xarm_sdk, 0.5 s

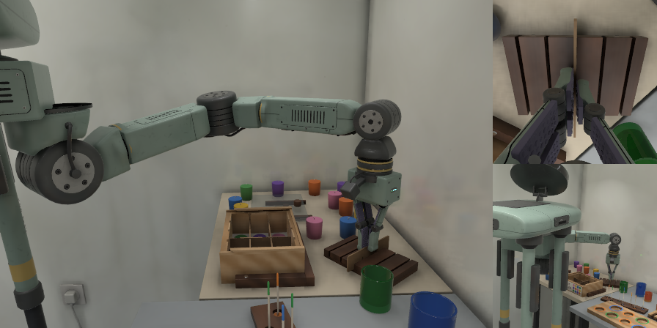R 764 -179 49, 0 0 -100, 22 -98 0, 1. Base. Camera 301 -653 386, 37 89 -26, 92 -40 -4
arm.set_servo_cartesian([763.6, -179.2, 48.7, 179.9, -0.1, 12.5])
arm.set_gripper_position(11)
base.move(0.0, 0.0, 0.0)

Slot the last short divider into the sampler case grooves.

arm.set_servo_cartesian([760.3, -175.3, 108.2, 179.8, -0.2, 12.0])
arm.set_gripper_position(0)
